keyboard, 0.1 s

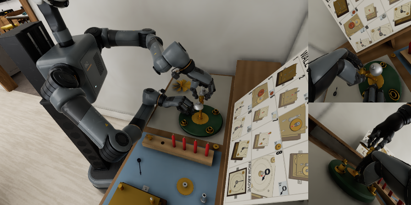R 96 587 567, 63 70 -33, 62 -71 -33, 11, tips 17 33 123, 25 61 124, 6 61 124, -13 40 67. L 140 469 540, -1 100 -1, -99 0 16, 24, tips 17 -26 124, 25 -67 125, 6 -68 125, -13 -41 58. Base. Camera 629, -9 66 75, 99 14 0

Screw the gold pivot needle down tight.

R> z14 L> d1 f1 q9 ring 0 0 2
